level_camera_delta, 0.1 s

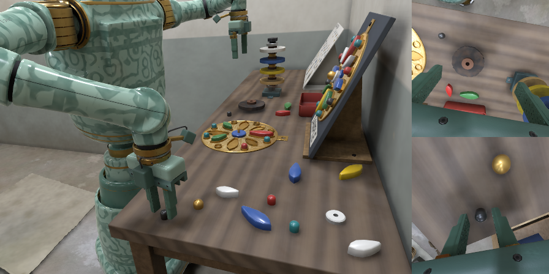R -117 364 473, 0 100 0, 83 0 -56, 35. L 122 167 1165, 1 100 0, 40 0 92, 110. Base. Camera 388, -3 41 91, 100 8 0

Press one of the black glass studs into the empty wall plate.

R501504500500500500473 L500500500
